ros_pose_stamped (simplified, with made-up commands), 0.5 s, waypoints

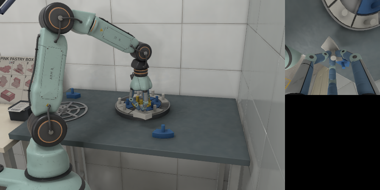R 265 -277 110, -1 0 -100, 14 -99 -1, 9, tips 0 -11 146, 13 9 146, -9 5 146. Base. Camera -777 -526 600, 90 21 -37, 22 -98 -2
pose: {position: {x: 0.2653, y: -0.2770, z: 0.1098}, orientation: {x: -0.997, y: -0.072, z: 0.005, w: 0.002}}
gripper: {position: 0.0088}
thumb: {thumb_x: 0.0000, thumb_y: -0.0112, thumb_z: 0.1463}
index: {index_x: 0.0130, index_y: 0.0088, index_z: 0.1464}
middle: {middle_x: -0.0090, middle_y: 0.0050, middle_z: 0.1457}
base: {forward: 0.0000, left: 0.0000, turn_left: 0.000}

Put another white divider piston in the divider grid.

pose: {position: {x: 0.3531, y: -0.3070, z: 0.1224}, orientation: {x: -0.974, y: 0.225, z: 0.003, w: 0.001}}
gripper: {position: 0.0000}
thumb: {thumb_x: 0.0000, thumb_y: 0.0011, thumb_z: 0.1399}
index: {index_x: -0.0030, index_y: -0.0022, index_z: 0.1361}
middle: {middle_x: 0.0045, middle_y: -0.0027, middle_z: 0.1372}
base: {forward: -0.0001, left: 0.0000, turn_left: 0.000}
